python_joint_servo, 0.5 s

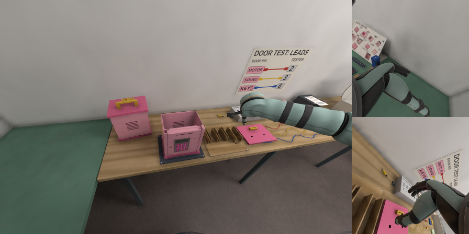R joints 69 86 -64 108 69 -93 98, 553 -446 135, 1 -35 -94, 89 -43 17, 62, tips 13 2 104, 20 77 106, 5 77 106. L joints 30 132 9 128 -144 142 -38, 363 440 411, 73 47 -50, 66 -67 33, 81, tips 13 10 103, 18 -89 104, 3 -89 105. Torso joints 204. Base. Head -10 32. Camera 172 -16 526, 73 -15 -67, -17 -98 3
right.servo_j([1.196, 1.494, -1.114, 1.879, 1.206, -1.631, 1.712])
right.gripper.move(0.062)
right.move_thumb(0.013, 0.002, 0.104)
right.move_index(0.020, 0.077, 0.106)
right.move_middle(0.005, 0.077, 0.106)
left.servo_j([0.521, 2.304, 0.161, 2.227, -2.509, 2.483, -0.660])
left.gripper.move(0.081)
left.move_thumb(0.013, 0.010, 0.103)
left.move_index(0.018, -0.089, 0.104)
left.move_middle(0.003, -0.089, 0.105)
torso.move(0.204)
base.move(0.000, 0.000, 0.000)
head.move(-0.174, 0.557)

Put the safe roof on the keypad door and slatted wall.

right.servo_j([1.135, 1.495, -1.095, 1.770, 1.207, -1.611, 1.986])
right.move_thumb(0.013, 0.003, 0.105)
right.move_index(0.020, 0.076, 0.106)
right.move_middle(0.005, 0.076, 0.106)
